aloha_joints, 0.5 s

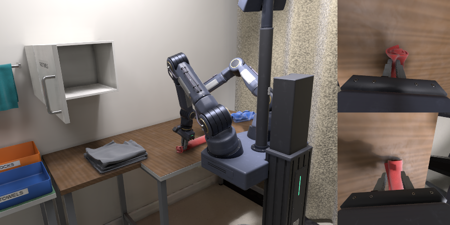R joints 4 60 20 80 -36 72 -59, 483 -124 74, -32 -2 -95, -95 -5 32, 40. L joints -17 51 -4 116 -73 20 -5, 429 100 28, 20 1 -98, 98 2 20, 11. Torso joints 537. Base. Camera -707 957 665, 80 -53 -28, -57 -82 -6
[-0.294, 0.893, -0.074, 2.029, -1.281, 0.347, -0.089, 0.10, 0.067, 1.039, 0.344, 1.388, -0.620, 1.252, -1.036, 0.36, 0.537, 0.000, 0.000, 0.000]

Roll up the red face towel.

[-0.291, 0.900, -0.076, 2.024, -1.282, 0.346, -0.090, 0.08, 0.005, 0.816, 0.246, 1.846, -0.857, 0.739, -0.737, 0.37, 0.537, 0.000, 0.000, 0.000]
